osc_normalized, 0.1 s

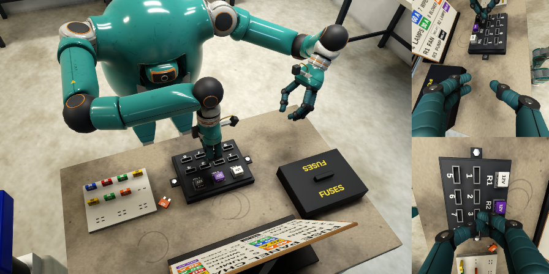R 500 34 97, 9 0 -100, 99 5 9, 0, tips 0 -1 140, 12 3 144, -12 3 144. L 466 304 152, 28 -56 -78, -96 -10 -27, 32, tips 0 25 145, 12 -24 147, -12 -24 147. Base. Camera 948 -156 814, -57 23 -79, 35 94 1

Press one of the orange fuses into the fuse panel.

[0.035, -0.100, 0.000, 0.000, 0.011, 0.123, 0.35, 0.000, -0.015, 0.001, 0.000, 0.000, 0.000, 0.000, 0.016, -0.002, 0.000, 0.000, 0.000, 0.000, 0.000, 0.000, 0.49, 0.000, 0.000, 0.000, 0.000, 0.000, 0.000, 0.000, 0.000, 0.000, 0.000, 0.000, 0.000]
